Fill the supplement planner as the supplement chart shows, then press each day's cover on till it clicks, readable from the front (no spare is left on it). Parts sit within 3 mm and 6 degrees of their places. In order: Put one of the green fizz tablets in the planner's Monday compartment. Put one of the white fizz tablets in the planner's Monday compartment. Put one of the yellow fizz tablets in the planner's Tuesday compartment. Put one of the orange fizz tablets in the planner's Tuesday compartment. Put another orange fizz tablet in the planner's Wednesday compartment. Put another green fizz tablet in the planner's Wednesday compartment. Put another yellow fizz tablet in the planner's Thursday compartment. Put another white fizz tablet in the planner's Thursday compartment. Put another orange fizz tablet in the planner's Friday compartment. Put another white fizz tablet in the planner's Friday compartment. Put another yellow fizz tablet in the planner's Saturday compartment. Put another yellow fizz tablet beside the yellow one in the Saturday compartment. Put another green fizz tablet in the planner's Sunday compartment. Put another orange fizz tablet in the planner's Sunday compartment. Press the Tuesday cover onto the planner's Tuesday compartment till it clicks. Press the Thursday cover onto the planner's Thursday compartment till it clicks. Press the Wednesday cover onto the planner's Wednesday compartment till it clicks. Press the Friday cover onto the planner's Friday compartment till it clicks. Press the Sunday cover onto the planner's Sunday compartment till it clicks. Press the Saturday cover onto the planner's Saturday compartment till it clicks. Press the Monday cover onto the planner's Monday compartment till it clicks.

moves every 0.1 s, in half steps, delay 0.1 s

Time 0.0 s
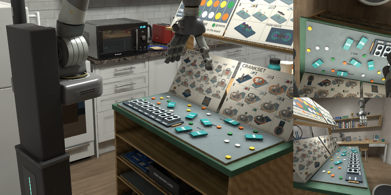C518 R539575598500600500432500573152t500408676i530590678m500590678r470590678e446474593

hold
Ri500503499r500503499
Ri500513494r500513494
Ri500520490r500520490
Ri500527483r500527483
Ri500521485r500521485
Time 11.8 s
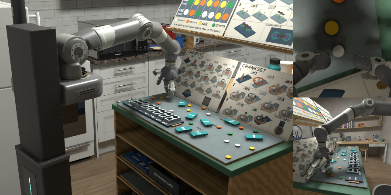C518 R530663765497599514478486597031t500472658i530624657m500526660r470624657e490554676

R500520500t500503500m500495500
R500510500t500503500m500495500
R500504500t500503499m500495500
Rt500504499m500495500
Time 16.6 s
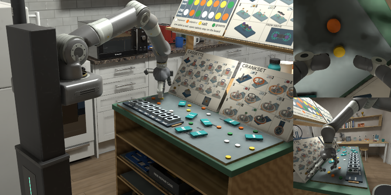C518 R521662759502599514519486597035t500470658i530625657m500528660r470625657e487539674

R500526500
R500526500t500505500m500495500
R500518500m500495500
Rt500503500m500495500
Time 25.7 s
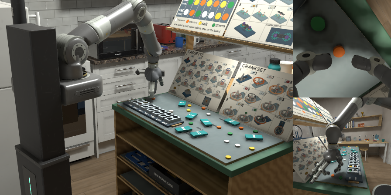C518 R508663759502599514519486597028t500473658i530625657m500524660r470625657e482533675

R500518500t500503500m500494500
R498508500t500503500m500494500
R500502500t500504499m500494499
Rt500504499m500494499
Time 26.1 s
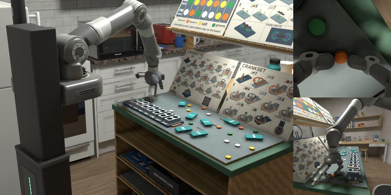C518 R508667758502599514519486597017t500476659i530625657m500517661r470625657e483536676

Rt500501500m500499500
Rt500501499i500498501m500497498r500498501
Rt500502498i500493506m500495497r500493506
R500498500i500493506r500493506
R499484498t500504498i500492506m500494497r500492506
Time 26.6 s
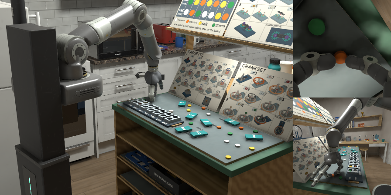C518 R508667758502599514519486597014t500478658i530622659m500515660r470622659e483536676

R498468489500498500500i500492506r500492506
R496460464500492500500i500492505r500492505
R494460439500484500500i500492505r500492505
R493474416500478500500i500492505r500492505
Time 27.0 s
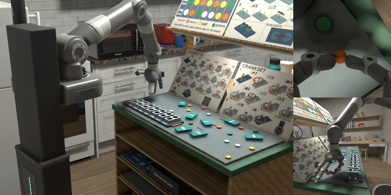C518 R508662755502599514516486598014t500478658i530612667m500515660r470612667e483530673

R492490404500476500500i500493504r500493504
R490500397498476501500i500494504r500494504
R489502399498476501500
R491502401500476502500
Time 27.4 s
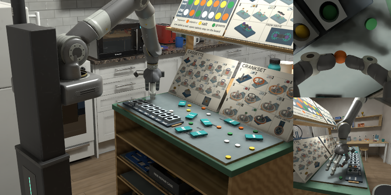C518 R506658735500599514498486599014t500478658i530603672m500515660r470603672e486517660

R492500405500476502500
R493500426498482501500i500498501r500498501
R495502453498488501500
R497508479
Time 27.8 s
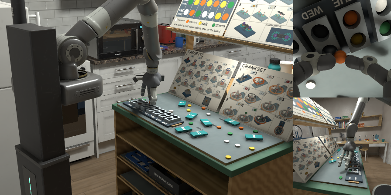C518 R504658715498599514481485597014t500478658i530601673m500515660r470601673e490511648

R500512492
hold
R501502502
hold
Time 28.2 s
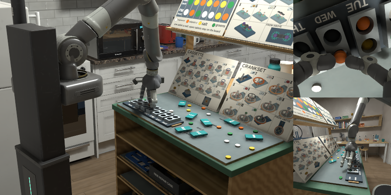C518 R504660712497599514479486597014t500478658i530600674m500515660r470600674e491511647

R500500500
Rt500503499m500495498
Rt500501500m500498500
R500498500t500499500m500501500
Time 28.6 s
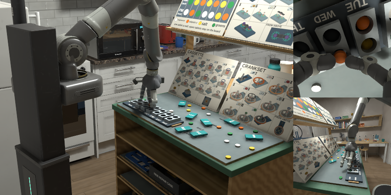C518 R504660712497599513479486597014t500478658i530600674m500515660r470600674e491511647

Rt500498500m500503500
R498496500t500496500m500504500
R498494501t500491500i500510494m500512500r500510494
R497490512500498500500t500494500i500516490r500516490
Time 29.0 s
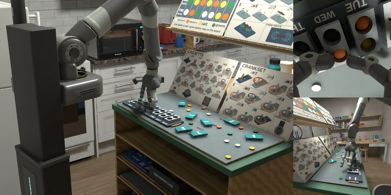C518 R504659712497599513479486597020t500475658i530600674m500518661r470600674e491511647

R493490539500494500500i500516489r500516489
R483494570500488500500i500514490r500514490
R477498597500484500500i500510492r500510492
R475500613500482498500e494544558
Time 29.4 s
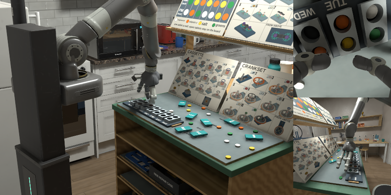C518 R501658723496599513473486595034t500470658i530620661m500527660r470620661e490513650

R474506615500482498500
R473510611500484500500i500502498r500502498
R479516586502488500500
R487520554502492499500
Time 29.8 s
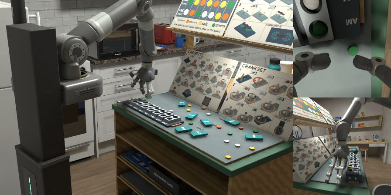C518 R495659748494599512461487591034t500470658i530624657m500527660r470624657e488524664

R494514523502496499500
hold
hold
hold
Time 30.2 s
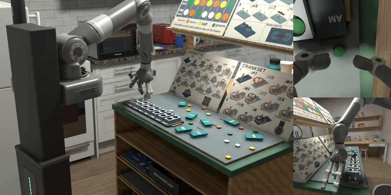C518 R494662753494599513458486590034t500470658i530625657m500527660r470625657e487530669

hold
R500514500t500505500m500495500
R500528500
R500528500t500505500m500495500
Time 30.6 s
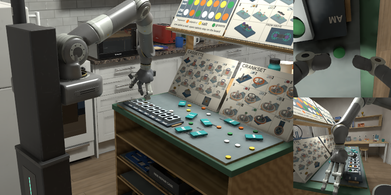C518 R494664752494599513458486590030t500472658i530625657m500525660r470625657e487530669

R500518500t500504500m500495500
Rm500495500
Rt500503500m500495500
R500500500t500504500m500495500
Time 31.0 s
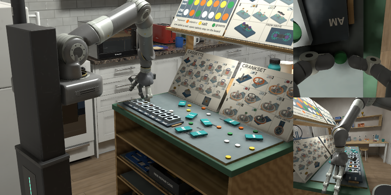C518 R494667753494599513458486590020t500476659i530625657m500519660r470625657e487533671

Rt500504499m500495499
Rt500504499m500495500
Rt500500499m500498499
R500498498t500502498i500496504m500495497r500496504
